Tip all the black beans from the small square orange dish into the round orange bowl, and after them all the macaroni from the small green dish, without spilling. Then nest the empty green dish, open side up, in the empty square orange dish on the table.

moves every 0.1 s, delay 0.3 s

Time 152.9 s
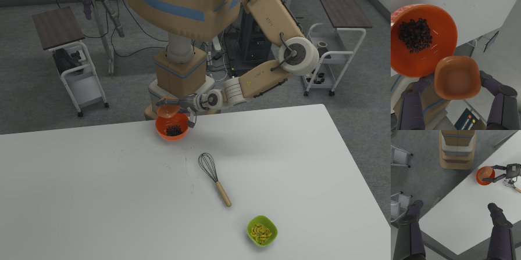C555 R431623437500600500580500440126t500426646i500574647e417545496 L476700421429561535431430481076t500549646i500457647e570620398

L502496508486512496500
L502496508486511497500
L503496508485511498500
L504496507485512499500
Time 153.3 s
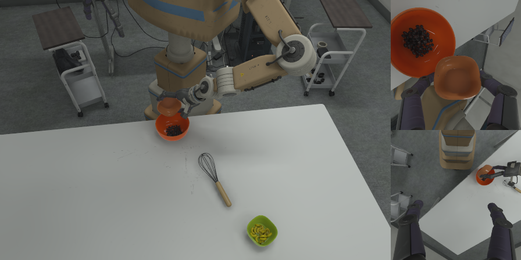C555 R431623437500600500580500440126t500426646i500574647e418545496 L477700424439573531426434509076t500549646i500457647e567618395

L504496507485512499500
L504497507484511499500
L505497506484511500500
L506497505485512501500
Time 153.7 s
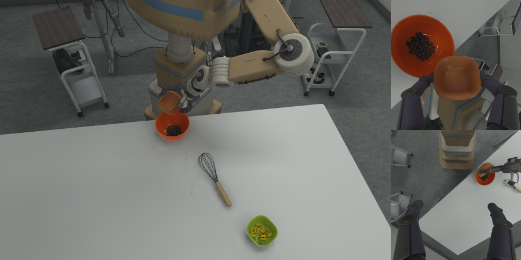C555 R431623437500600500580500440126t500426646i500574647e418545496 L479699426446580524428441536076t500549646i500457647e564617394

L506498503485511502500
L505498497486504502500
L503496488488496501500
L502495473490490501500
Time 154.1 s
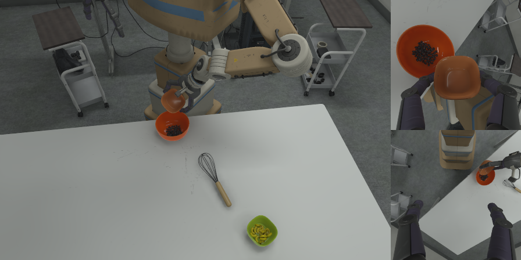C555 R431623437500600500580500440126t500426646i500574647e418545496 L482698427447584511438453563076t500549646i500457647e564618394

L501495461491486501500e508493502
L500496453491484500500e503492499
L500497448491485500500e500494500
L500498447491486499500e499495498
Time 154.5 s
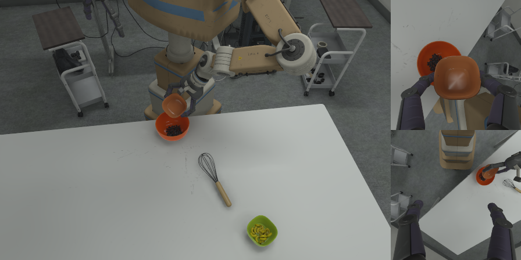C555 R431623437500600500580500440126t500426646i500574647e418545496 L483697413447584490429462559076t500549646i500457647e568617395

L500499448492486499500e495497497
L500500447492486499500
L500500448492487498500
L500501447492487497500
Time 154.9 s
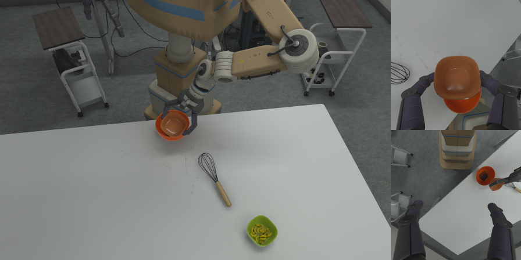C555 R431623437500600500580500440126t500426646i500574647e417545496 L483697391451582471418468548076t500549646i500457647e567614395

L500502447492487497500
L500503448492486497500
L500505449492486496500
L500507449492485495500
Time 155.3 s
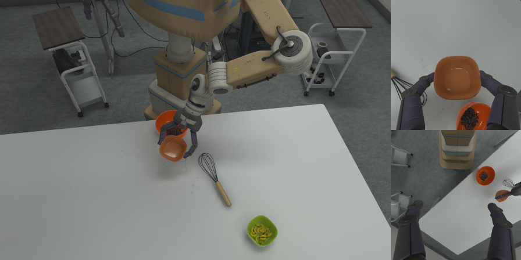C555 R431623437500600500580500440126t500426646i500574647e417545496 L484698367462580453409476534076t500549646i500457647e561615392

L499508450491484495500
L499510455491483495500
L499512459492483494500
L498512465492484493500
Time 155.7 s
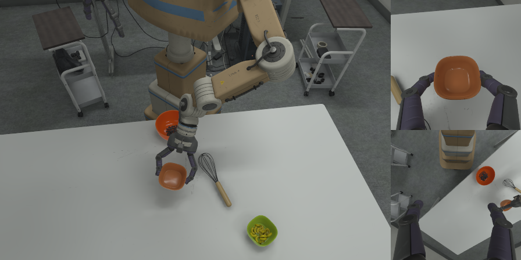C555 R431623437500600500580500440126t500426646i500574647e417545496 L484702343479575438402485515076t500549646i500457647e549619390

L498514471493484492500
L498515478494484493500
L499516485495486494500
L499518490496492496500
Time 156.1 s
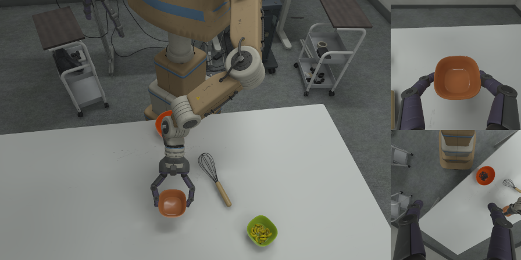C555 R431623437500600500580500440126t500426646i500574647e417545496 L484708326503569428401495491076t500549646i500457647e528626391

L498520494
L495515497499501501500e470522528
L498512501499501500500e484519524
L502510504499502499500e494517516
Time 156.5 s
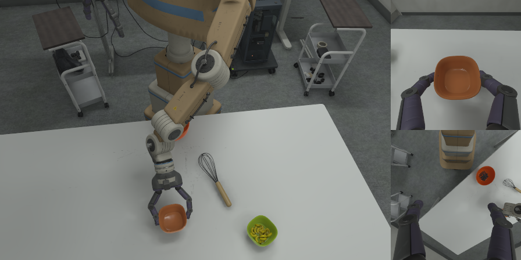C555 R431623437500600500580500440126t500426646i500574647e418545496 L484717319517565426403500477076t500549646i500457647e508636402

L506507505499501499500t500490500i500516498e501513510
L506500504t500497500i500505500e503507505
Lt500501500i500499500e502503502
L502497504500500500500t500503500i500497500
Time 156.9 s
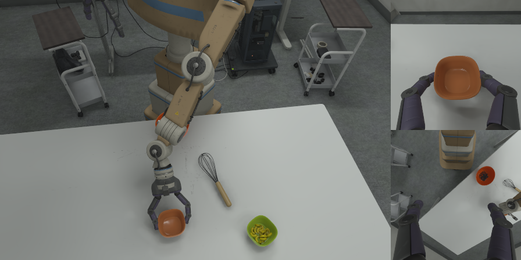C555 R431623437500600500580500440126t500426646i500574647e418545496 L484722319516565426402500479076t500550646i500457647e504643409

L501497503t500505500i500495500
Lt500508500i500488500
Lt500504500i500491500
Lt500501500
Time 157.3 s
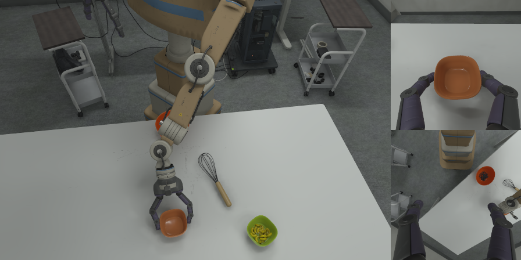C555 R431623437500600500580500440126t500426646i500574647e418545496 L485722319516565426402500478085t500554646i500453647e504643409

Lt500498500
hold
hold
hold
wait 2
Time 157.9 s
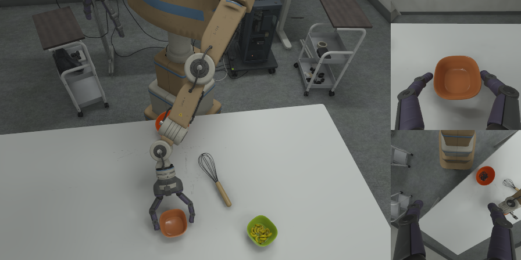C555 R431623437500600500580500440126t500426646i500574647e418545496 L484722319516565426402500478094t500556646i500445647e504643409

L499488502t500507500i500493500e525499484
L502479504500499500500e545495473
L513469509500497500500e548487472
L520459510500495500500
L529458510500493499500
L539462509500491499500
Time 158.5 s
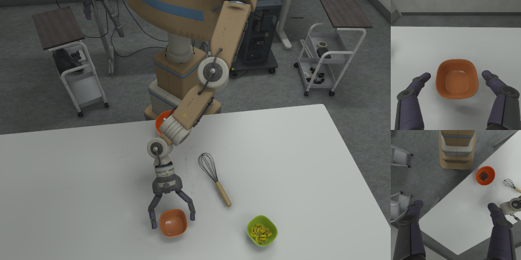C555 R431623437500600500580500440126t500426646i500574647e418545496 L486715320518565426403500476106t500562646i500439647e521641400

L547469507500490500500
L552476505500490500500
L554484504500490500500
L555490504500490499500
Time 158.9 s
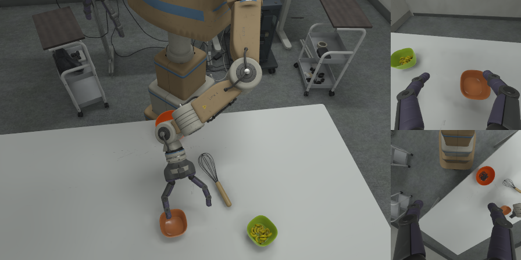C555 R431623437500600500580500440126t500426646i500574647e417545496 L502700324526564428406500465108t500563646i500438647e540638397

L554498503500490499500
L552504501500490500500
L550511498500489500500
L543517497500489500500
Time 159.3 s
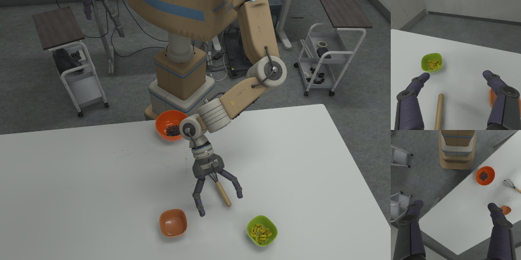C555 R431623437500600500580500440126t500426646i500574647e417545496 L525696325536564433412500453108t500563646i500438647e555638400

L529519496500491499500
L515516496500493499500
L505507499
hold
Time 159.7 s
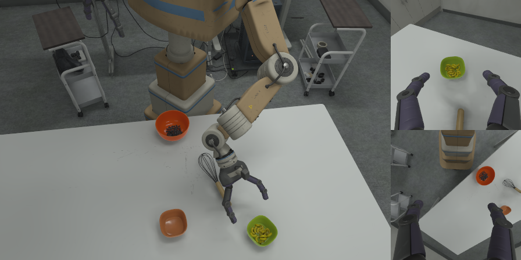C555 R431623437500600500580500440126t500426646i500574647e417545496 L545705323547564440421500439108t500563646i500438647e559637401

hold
hold
L500498501
hold
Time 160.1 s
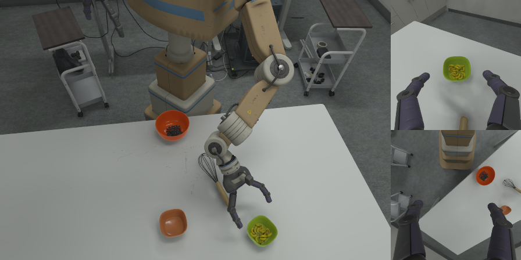C555 R431623437500600500580500440126t500426646i500574647e417545496 L546706323548564441422500437108t500563646i500438647e557637400

L501503499t500496500i500502500
L506513494t500492501i500508501
L510521490t500497500i500502500
L512526486t500495501i500507501
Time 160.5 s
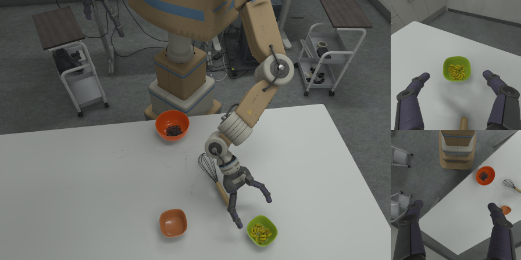C555 R431623437500600500580500440126t500426646i500574647e417545496 L546707322548564441422500437107t500562646i500439647e557637400

L512524486t500501500i500501500
L510518489t500496501i500508501
L507510494t500503499i500497499
L503502498
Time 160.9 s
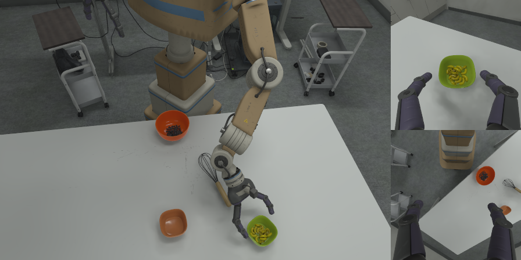C555 R431623437500600500580500440126t500426646i500574647e417545496 L551719316549564441422501437095t500556647i500445648e547640399

hold
hold
L500498503t500486500i500511500
hold
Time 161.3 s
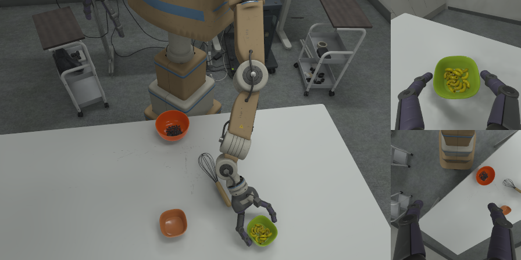C555 R431623437500600500580500440126t500426646i500574647e417545496 L553722314548564441422500437100t500559646i500443647e541642399

Li500511500
Li500504500
Lt500506500i500503500
Lt500502501i500510500
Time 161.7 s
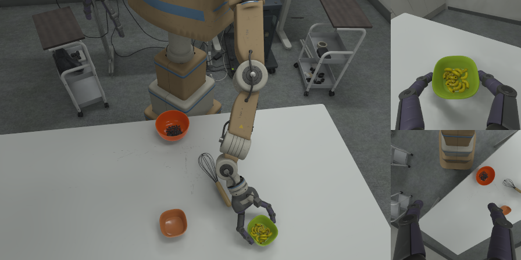C555 R431623437500600500580500440126t500426646i500574647e417545496 L553722314548564441422500437079t500547646i500451647e541642399

Lt500495500i500516499
Lt500488500i500519498
Lt500486499i500518498
Lt500486499i500518498
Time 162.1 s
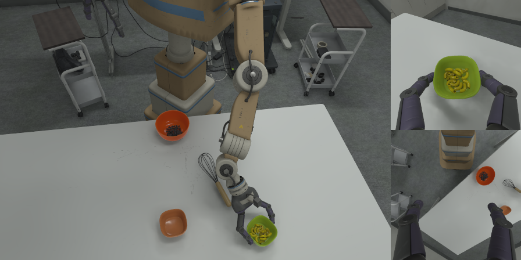C555 R431623437500600500580500440126t500426646i500574647e417545496 L553722314548564441422500437078t500551646i500456647e541642399

hold
Li500519498
Lt500488500
hold
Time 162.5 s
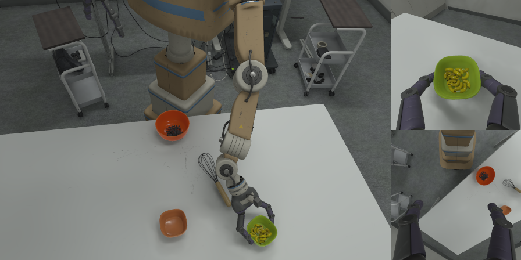C555 R431623437500600500580500440126t500426646i500574647e417545496 L553722314548564441422500437076t500549646i500456647e541642399

L500496503
L500495504
L501495504
hold
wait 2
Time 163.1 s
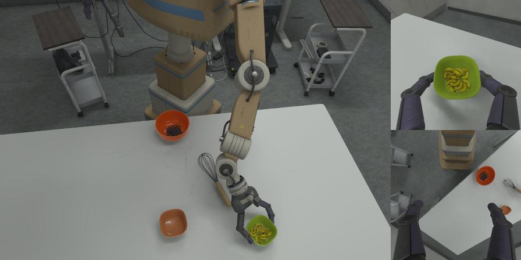C555 R431623437500600500580500440126t500426646i500574647e417545496 L553721314548564441422500437076t500549646i500456647e542641399

L499489503
L498479505e523494499
L495469510
L490462516500501501500
L483459525500504501500
